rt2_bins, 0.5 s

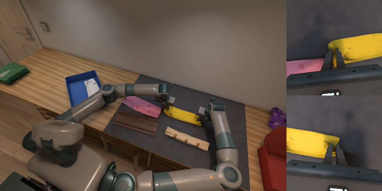R 677 -507 918, 30 11 -95, 2 -99 -11, 12. L 682 -258 917, 29 -12 -95, -5 -99 11, 12. Base. Camera -41 -351 1820, 63 25 -74, 40 -92 3

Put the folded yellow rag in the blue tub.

0 128 132 128 128 128 128 244 128 124 128 129 129 128 248 128 128 128
